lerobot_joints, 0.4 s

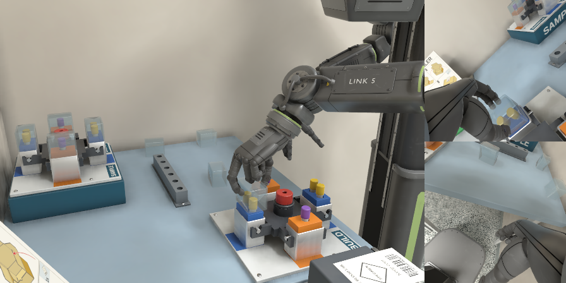R joints -51 12 -14 120 3 -51 22, 118 -128 838, -39 22 -90, 92 1 -39, 81, tips 13 -10 103, 18 89 104, 3 90 105, -11 90 102, -24 88 86. L joints -29 52 -17 130 -4 -65 73, 317 300 944, 0 0 -100, -93 -37 0, 35, tips 13 -14 104, 20 -61 105, 6 -61 105, -9 -36 47, -18 -35 43. Torso joints 920. Base. Camera 383 956 1287, 1 -93 -36, -100 -1 0
{"right_j1.pos": -51.2, "right_j2.pos": 11.9, "right_j3.pos": -13.7, "right_j4.pos": 119.8, "right_j5.pos": 3.0, "right_j6.pos": -50.9, "right_j7.pos": 21.7, "right_grip.pos": 100, "right_thumb_x.pos": 12.6, "right_thumb_y.pos": -10.4, "right_thumb_z.pos": 103.3, "right_index_x.pos": 17.7, "right_index_y.pos": 89.0, "right_index_z.pos": 104.3, "right_middle_x.pos": 3.3, "right_middle_y.pos": 89.6, "right_middle_z.pos": 105.3, "right_ring_x.pos": -10.5, "right_ring_y.pos": 89.9, "right_ring_z.pos": 102.2, "right_little_x.pos": -23.6, "right_little_y.pos": 87.9, "right_little_z.pos": 85.7, "left_j1.pos": -29.2, "left_j2.pos": 52.4, "left_j3.pos": -17.3, "left_j4.pos": 129.5, "left_j5.pos": -4.3, "left_j6.pos": -65.4, "left_j7.pos": 73.5, "left_grip.pos": 43, "left_thumb_x.pos": 13.3, "left_thumb_y.pos": -13.5, "left_thumb_z.pos": 104.2, "left_index_x.pos": 20.4, "left_index_y.pos": -60.7, "left_index_z.pos": 105.3, "left_middle_x.pos": 5.5, "left_middle_y.pos": -60.8, "left_middle_z.pos": 105.0, "left_ring_x.pos": -8.7, "left_ring_y.pos": -35.6, "left_ring_z.pos": 46.9, "left_little_x.pos": -18.3, "left_little_y.pos": -35.0, "left_little_z.pos": 43.0, "t1.pos": 919.9, "forward.pos": 0.0, "left.pos": 0.0, "turn_left.pos": 0.0}

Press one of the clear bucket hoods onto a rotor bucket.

{"right_j1.pos": -51.2, "right_j2.pos": 11.9, "right_j3.pos": -13.7, "right_j4.pos": 119.8, "right_j5.pos": 3.0, "right_j6.pos": -50.9, "right_j7.pos": 21.7, "right_grip.pos": 100, "right_thumb_x.pos": 12.5, "right_thumb_y.pos": -10.3, "right_thumb_z.pos": 103.3, "right_index_x.pos": 17.8, "right_index_y.pos": 89.0, "right_index_z.pos": 104.3, "right_middle_x.pos": 3.3, "right_middle_y.pos": 89.6, "right_middle_z.pos": 105.3, "right_ring_x.pos": -10.6, "right_ring_y.pos": 89.9, "right_ring_z.pos": 102.2, "right_little_x.pos": -23.7, "right_little_y.pos": 87.8, "right_little_z.pos": 85.8, "left_j1.pos": -29.4, "left_j2.pos": 51.4, "left_j3.pos": -17.5, "left_j4.pos": 129.2, "left_j5.pos": -6.5, "left_j6.pos": -65.2, "left_j7.pos": 74.1, "left_grip.pos": 24, "left_thumb_x.pos": 15.5, "left_thumb_y.pos": -36.7, "left_thumb_z.pos": 99.1, "left_index_x.pos": 19.0, "left_index_y.pos": -48.7, "left_index_z.pos": 102.3, "left_middle_x.pos": 4.6, "left_middle_y.pos": -49.8, "left_middle_z.pos": 101.9, "left_ring_x.pos": -9.0, "left_ring_y.pos": -35.9, "left_ring_z.pos": 46.4, "left_little_x.pos": -18.0, "left_little_y.pos": -35.0, "left_little_z.pos": 43.2, "t1.pos": 919.9, "forward.pos": 0.0, "left.pos": 0.0, "turn_left.pos": 0.0}
